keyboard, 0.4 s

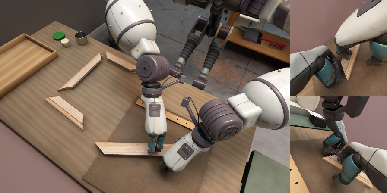R 55 595 229, -1 99 -12, -2 -12 -99, 54, tips 22 21 153, 29 97 155, 6 94 154. L 116 624 164, 2 99 15, 68 -13 72, 0, tips 25 -49 133, 28 -66 135, 9 -56 78. Base. Camera 640, 3 83 56, 100 -3 0

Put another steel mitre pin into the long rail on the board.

R> x15 index 1 -2 0 middle 0 1 1 L> a4 f1 s1
